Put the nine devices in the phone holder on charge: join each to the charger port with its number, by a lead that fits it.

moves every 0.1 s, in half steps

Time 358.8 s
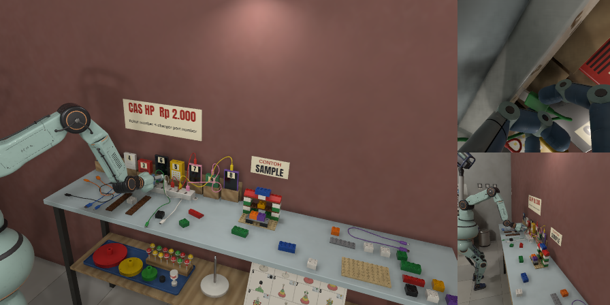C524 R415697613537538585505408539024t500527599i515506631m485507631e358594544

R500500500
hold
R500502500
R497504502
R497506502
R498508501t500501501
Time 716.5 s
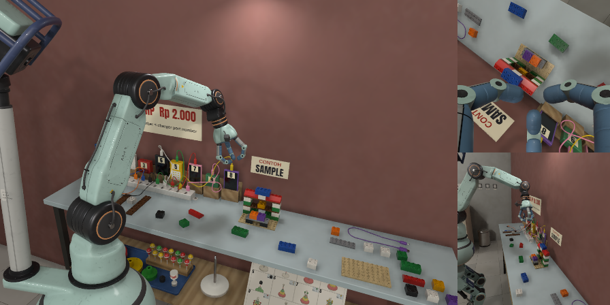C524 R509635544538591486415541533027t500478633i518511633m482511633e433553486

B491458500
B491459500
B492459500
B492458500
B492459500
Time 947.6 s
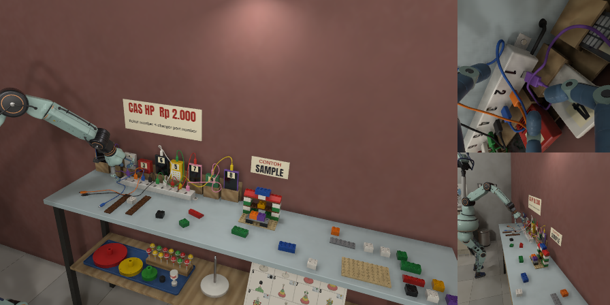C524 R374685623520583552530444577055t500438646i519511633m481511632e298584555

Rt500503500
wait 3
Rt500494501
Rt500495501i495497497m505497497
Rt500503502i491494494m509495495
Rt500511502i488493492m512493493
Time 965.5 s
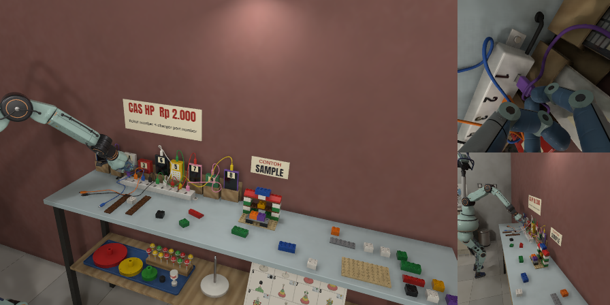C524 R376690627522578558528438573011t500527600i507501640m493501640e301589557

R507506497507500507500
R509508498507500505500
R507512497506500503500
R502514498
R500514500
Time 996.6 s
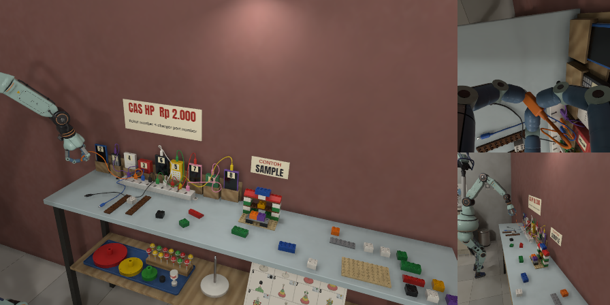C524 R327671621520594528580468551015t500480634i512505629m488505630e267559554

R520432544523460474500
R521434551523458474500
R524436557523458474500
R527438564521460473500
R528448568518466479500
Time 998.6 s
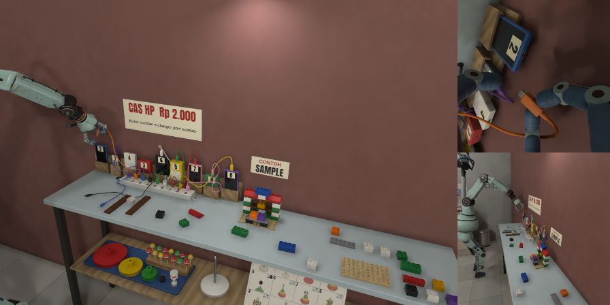C524 R338650649524575561535434567035t500449639i512505629m488505630e269561555

Rt500483500
Rt500483499
Rt500485499
hold
hold
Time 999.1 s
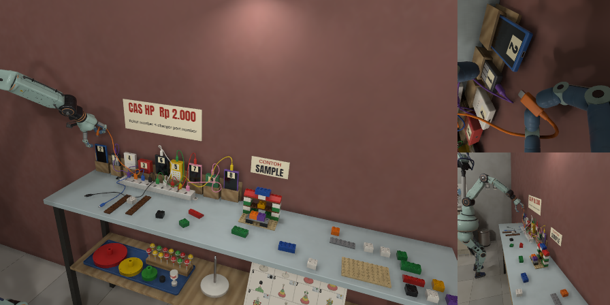C524 R338650649524575561535434567050t500426638i512505629m488505630e269561555

R496510511507500497500
R494518523514498492500
R492522523516498491500
R495518517516500491500
R495516515516500491500
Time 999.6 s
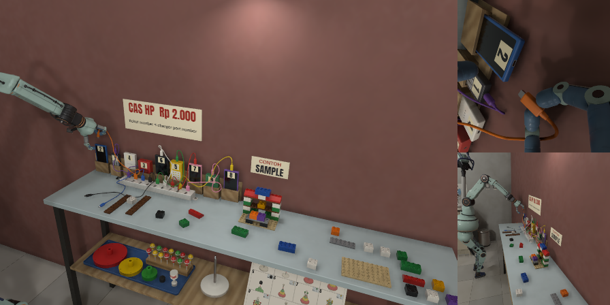C524 R337654654528566570530425558051t500426638i512505629m488505630e270563557

R497516514514500490500
R497516514514498490500
R497518516516498491500
R497524518518500489500
R497526514516500491500
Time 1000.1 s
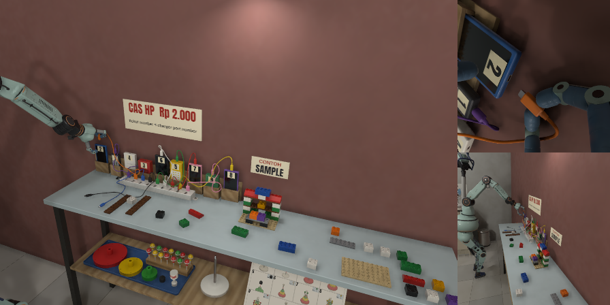C524 R335660658533553578523415547051t500426638i512505629m488505630e272566561

R501516508509500494500
hold
hold
hold
R502504502505498495500
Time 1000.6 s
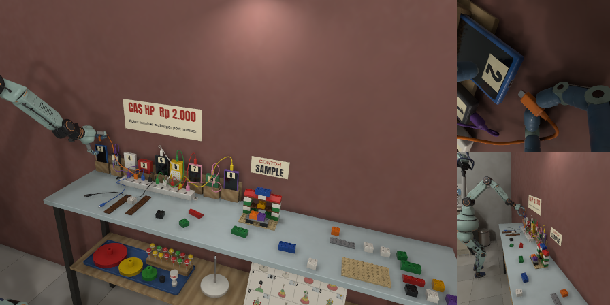C524 R336661659534549580521413545051t500426638i512505629m488505630e272568563

R504510503508496489500
R504516501
R502514500
R500512500
R500510500
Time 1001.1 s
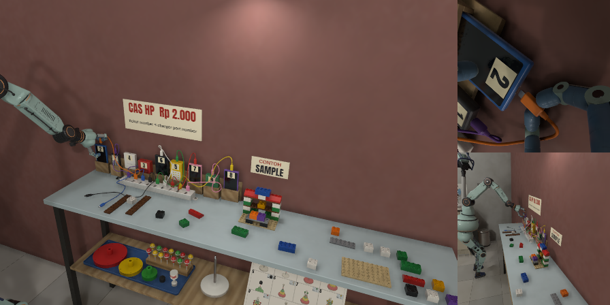C524 R336664659534545582516411542051t500426638i512505629m488505630e274571565

R500508500498500498500
R500506502499500494500
R500506502498500491500
R498506500494500491500
R498504500488500498500
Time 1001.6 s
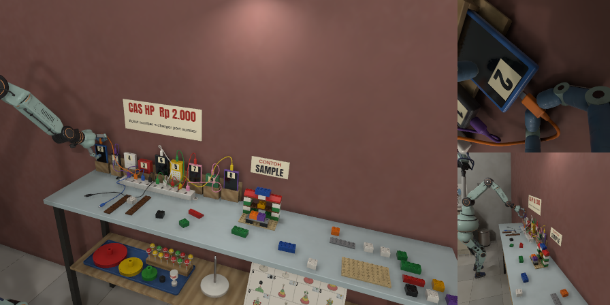C524 R336665659537546581511412545051t500426638i511506629m487506630e274571565

R498504498483500505500
R498504498480500509500
R498504498480500507500
R500504498487500504500
hold
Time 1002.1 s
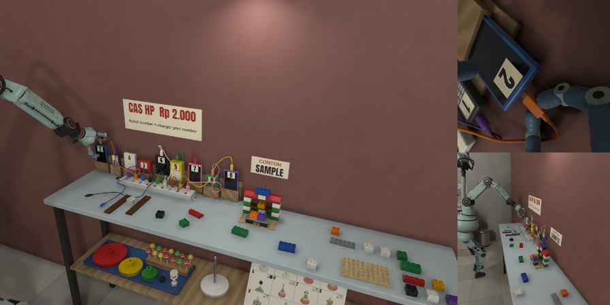C524 R336665659534558574515419557051t500426638i511507629m487506630e272569564

hold
hold
R498498500
R498494502
hold
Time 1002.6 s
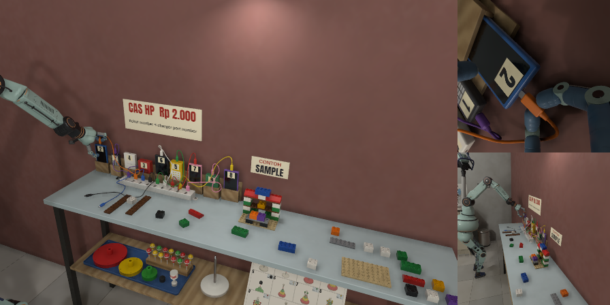C524 R335665659534559573515419557051t500426638i512505629m487505630e272569564

hold
R500498500
hold
hold
hold
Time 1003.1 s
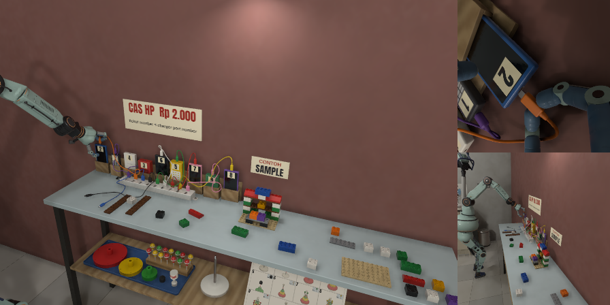C524 R335664659534559573515419557051t500426638i512505629m487505630e272569564

hold
hold
hold
hold
R500500500502500502500
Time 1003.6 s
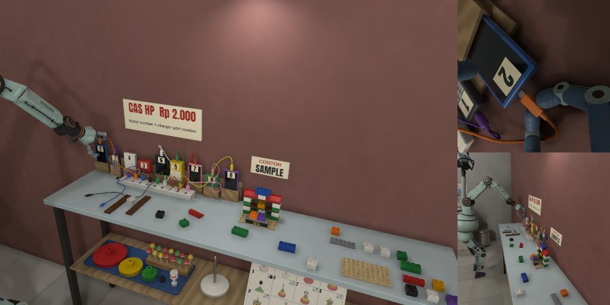C524 R335664659534559574515419557051t500426638i512505629m487505630e272569564

R502500500505500507500
R502500500508498512500
R504498501512496514500
R504498501512496514500
R502500500506498509500
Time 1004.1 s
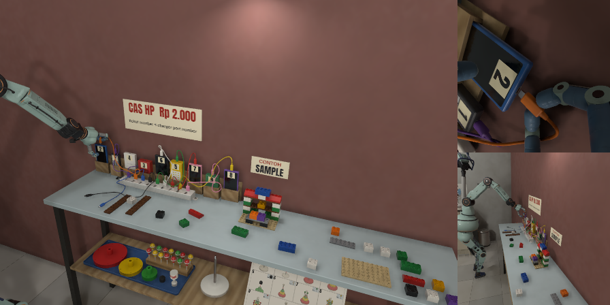C524 R336664659526556579523417551051t500426638i512505629m487505630e275570563

hold
hold
R500504500502496500500
R500508500502492498500
hold
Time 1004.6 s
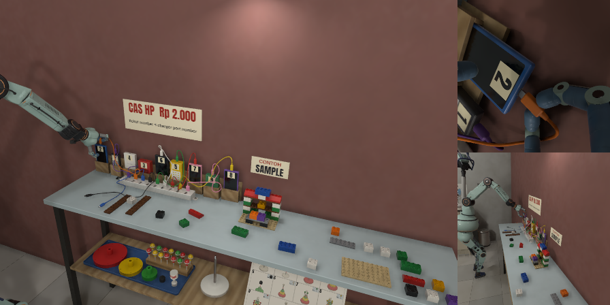C524 R336665659524555580521416550051t500426638i512505629m488505630e276571563

R500506500499498496500
R500506502496500491500
R498506502496500491500
R498504502492500497500
R498504500490500500500
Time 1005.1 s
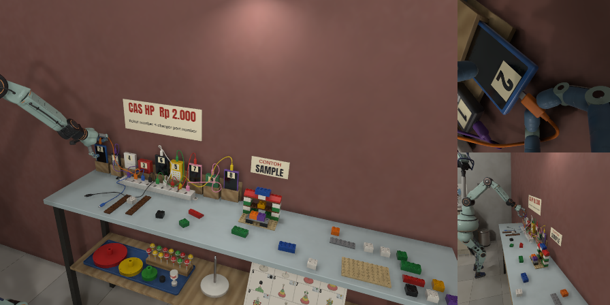C524 R336665659526557578517418554051t500426638i511506629m487505630e275571564

hold
hold
hold
R500504500
R500506498
hold
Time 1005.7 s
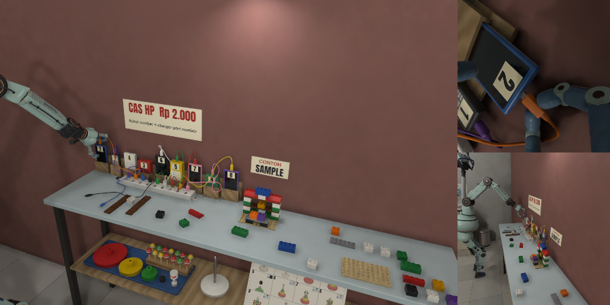C524 R335666659526558577517419556051t500426638i511507629m487506630e275570564

R500508500
hold
hold
hold
R500504500t500487499
hold
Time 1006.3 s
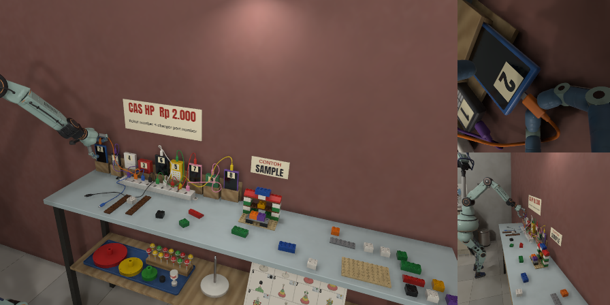C524 R335666659526558577517419556056t500420638i511507629m487506630e275570564

Rt500488498
Rt500491498
Rt500491497
Rt500492497
Rt500493497i494496501m507497501
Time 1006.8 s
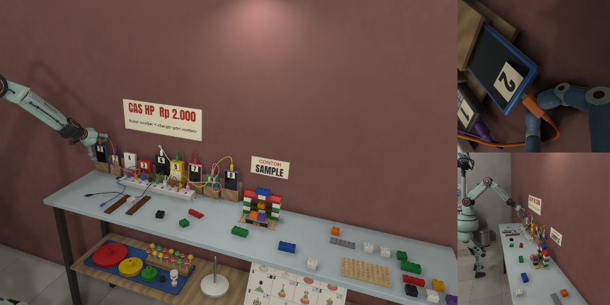C524 R335666659526558577517419556066t500404634i511507629m487506630e275570564

Rt500492496
Rt500492496
Rt500493496i493497498
R500502500m507498498
Ri492497498m507498498
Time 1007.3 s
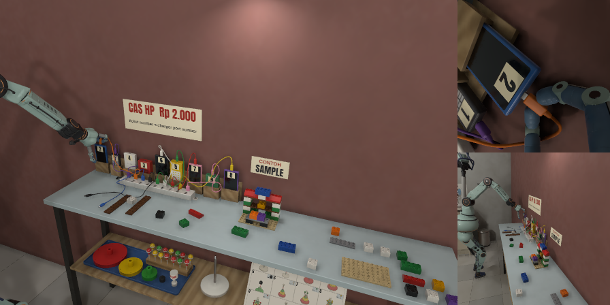C524 R335666659526558577517419556072t500394629i512505633m487505634e275570564

Rm508497499
hold
hold
hold
R500506500504500499500
R500508500511500498500
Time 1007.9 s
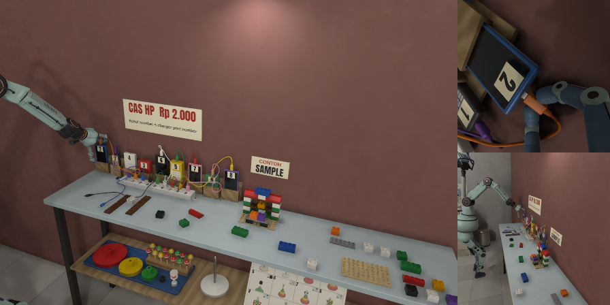C524 R335666659527557578517418554072t500394628i512505635m487504637e275570564

R500508498513500496500
R500506498511500496500
R500506500500500500500
R502506502489500504500
R502506502484500507500
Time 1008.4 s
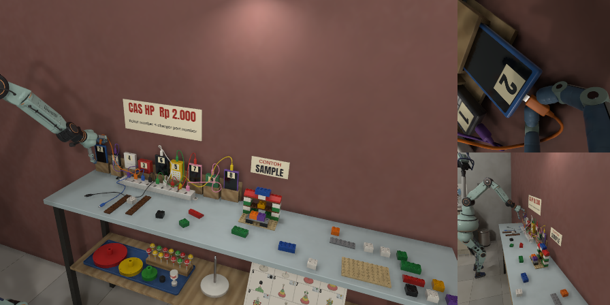C524 R335667659527554579516416552072t500394628i512506635m487504637e275571564

R502506502485500505500
R500506502496500501500
R500506500507500497500
R502506498509500498500
Ri493496497
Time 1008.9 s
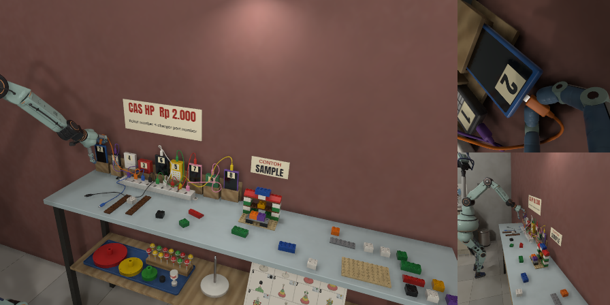C524 R335667659526556579517417553072t500394628i511506635m487504637e275571564

hold
Rm508497498
Ri493496498m508497499
hold
hold
R500506498
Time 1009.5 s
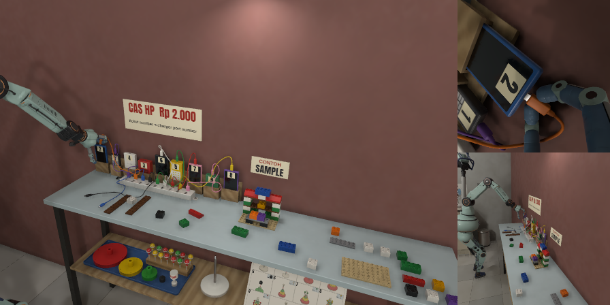C524 R335667658526555579517417553072t500394628i512505637m488504639e275571564

hold
R500506498
R501506496
R501506496
R500506498
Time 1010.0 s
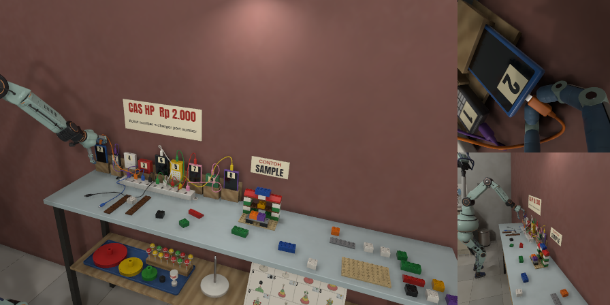C524 R335667658526555579517417553072t500394628i512506638m488504640e275571564

hold
hold
R500502498
R500500498
hold
hold
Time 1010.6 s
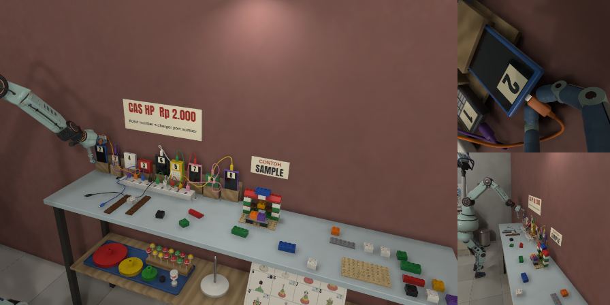C524 R335667658526556579517417553072t500394628i512505638m488504640e275571564

Rt500500503i506504499m494504499
Rt500514512
Rt500519514m494505499
Rt500517512i510507503m492507502
Rt500508506i507505505m491507505
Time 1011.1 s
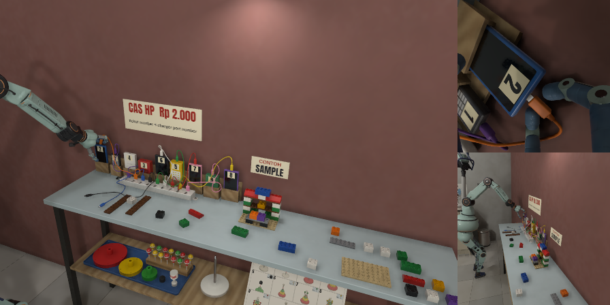C524 R335667657526556579517417553072t500411643i520511638m481509639e275571564

Rt500502502i503502504m496504504
Rt500499500i500500503m497505504
Rt500497499i498500503m498506504
Rt500496499m497508504
Rt500497499i499501503m496509504
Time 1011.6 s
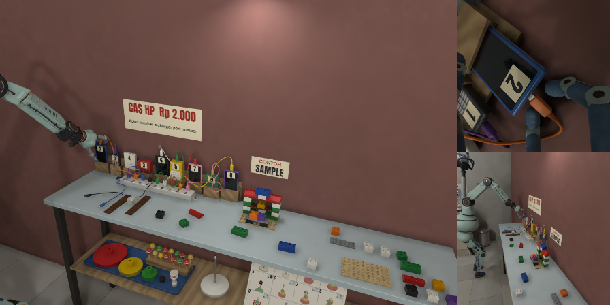C524 R335667657527556579517417553076t500409643i521511643m480510642e275570563

Rt500498499i500503503m494511504
R503500507500500498500i503504503m492512504
Ri506507504m490513504
Ri510509504m489513504
R502498509498500502500
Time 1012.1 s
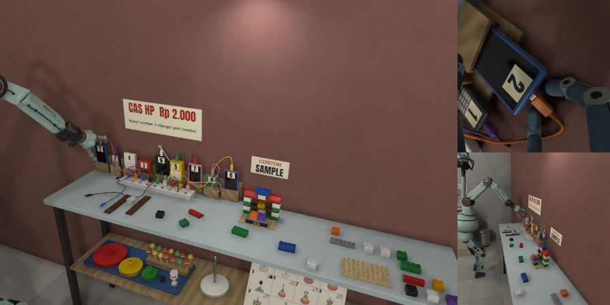C524 R335667656527556578517417553079t500407642i521513645m479513643e275570563

R502488511491500504500
R502478513484502507500
R502474513482502507500
R502476513485504505500
R502482513487502506500
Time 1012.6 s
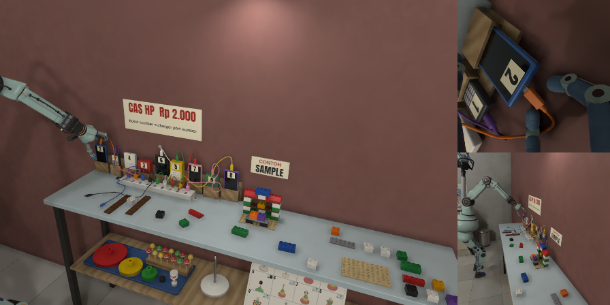C524 R334663656525567570523426563083t500407642i526511645m475512643e273568562

R504484513487502504500
R504486513487502504500
R504486513487502506500
R504484511485502505500
R504484511483504505500
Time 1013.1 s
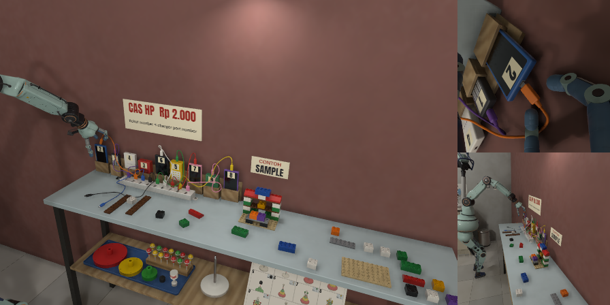C524 R334661656522577559528437572084t500407642i527510646m474511644e272568562

R506488511487504504500
hold
R506496509500500498500i496507499m502504502
Ri495511498m503506503
Ri495511497m505507502
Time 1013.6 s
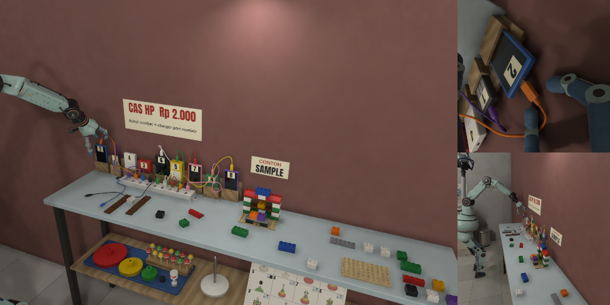C524 R334660656522580556529440574081t500407642i524511644m475510645e272568563

Ri497512498m504511502
Ri499513501m502513502
Ri501514503m500514501
hold
hold
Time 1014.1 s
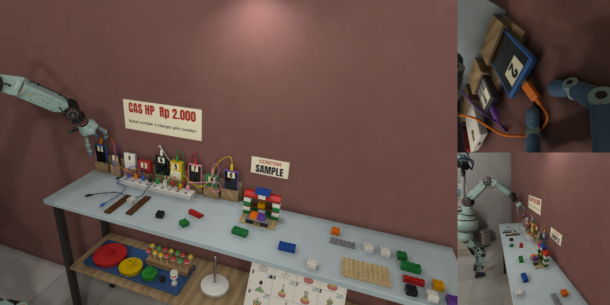C524 R334660656522580556529440574081t500407642i522514643m476513646e272568563

Ri503499503m498503499
Rt500505502i504498503m498504498
Rt500510504i504497503m497506498
Rt500526510i506501504m496510500
Rt500527508i507507503m494514502
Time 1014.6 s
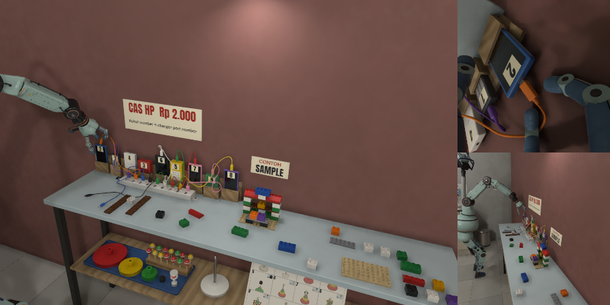C524 R335660657522580556529440574069t500424649i524508645m476511642e272568563

Rt500527506i508513503m496515503
Rt500527503i507518502m498515503
Rt500527501m500514503
Rt500524499i506517501m501512503
Rt500516497i505517500m501510502
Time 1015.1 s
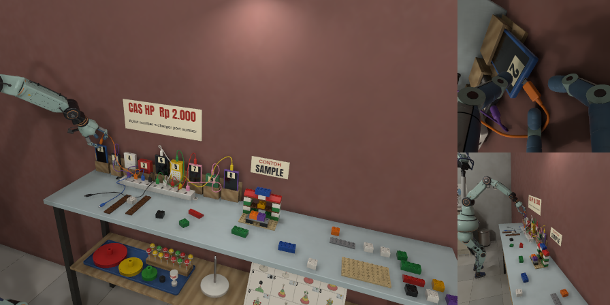C524 R334660656522580556529440574045t500465653i527513645m477514644e272568563

hold
R503496515
hold
hold
R505498515t500497493i502504492m492504492
R505500517t500499488i499502489m496502489
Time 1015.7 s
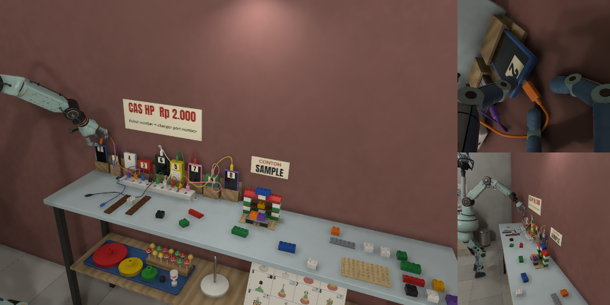C524 R335660656522580556529440574042t500469647i527513640m477513640e272568563

Rt500498483i498501490m497501490
Rt500500488i495500496m503500496
Rt500503493i494500500m506500500
R503498507t500504498i495501501
Rt500505499i494501500m505501500
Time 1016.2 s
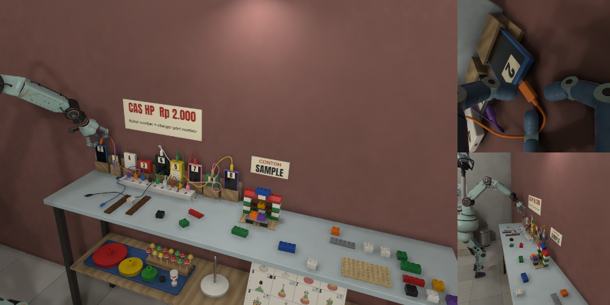C524 R335660657522580556529439574032t500472633i521509633m480508633e272568563

Rt500507500i495501500
Rt500507500i496501500m503502500
hold
Rt500500499m503502500
R502502502t500503498i494499497m508499497
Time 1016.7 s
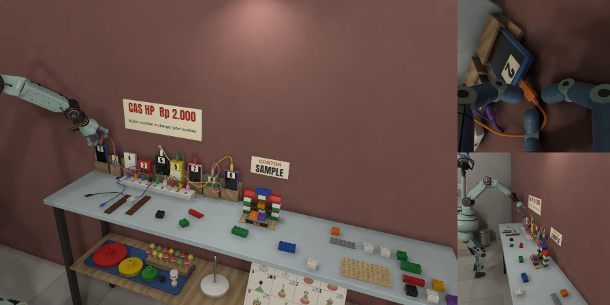C524 R335660657522580556529439574024t500478632i517508632m482507632e272568563

R500502500t500506496i489496494m512496494
R498500498t500508496i488495493m512496493
Rt500500502i504502503m496504503
hold
Rm491505505
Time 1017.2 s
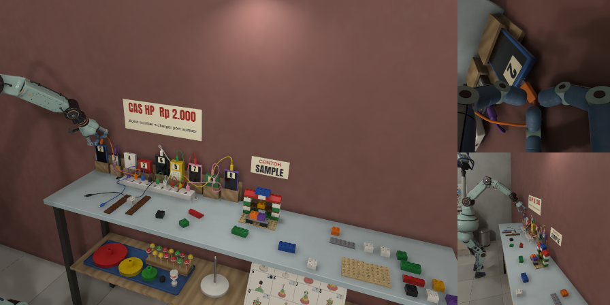C524 R335660657522580556529440574018t500482632i514508632m486508632e272568563

hold
hold
R500500498510500502500
R503500496518500503500
R505500495520502502500
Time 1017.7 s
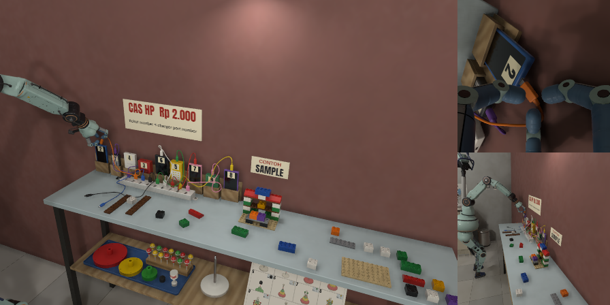C524 R335660657521575563530434569022t500481633i517509633m483509633e272568562

R503500496520502502500
R502500498520500502500
R504500499522500502500
R504500499524502502500
R506498499526502503500
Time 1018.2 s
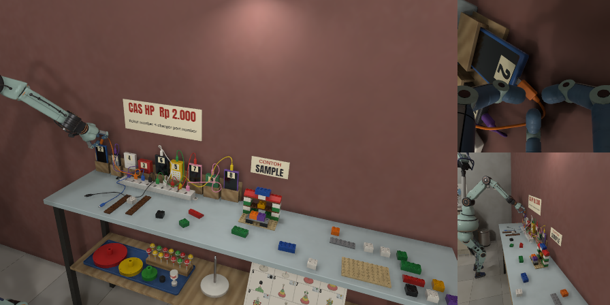C524 R336660656521562576533423554022t500481633i517509633m483509633e274567560

hold
R504500499506500499500
hold
hold
Rt500487505i494497501m506497501
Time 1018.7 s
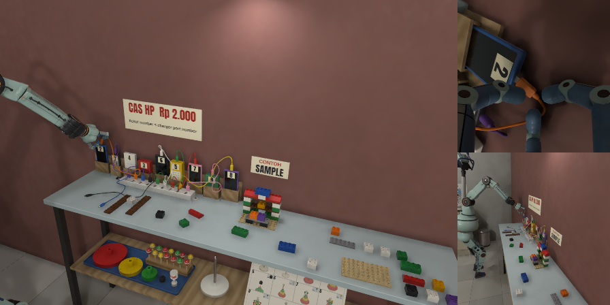C524 R336660656521558579533420550022t500481633i517509633m483509633e275568560

Rt500484506
Rt500485505i494497501m506497501
Rt500490502i495497501m506497501
Ri497498502m503498502
Ri498499502m502499502
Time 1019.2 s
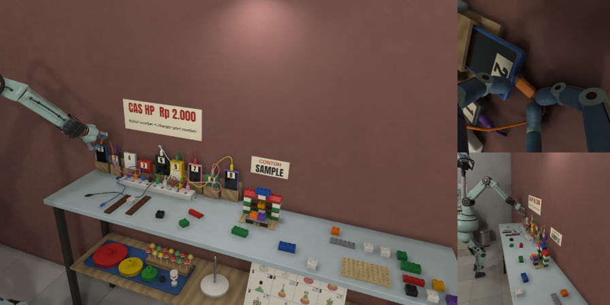C524 R336660656521558579533420550023t500462639i509505636m491505636e275568560

Ri501501503m499500503
Ri502501504m498501504
Ri502502504
Ri502502504m498502504
Ri503502504m497502504
Ri503502503
R500500502t500500501i504502504m496502504
R499504504t500498502i504502503m496502503
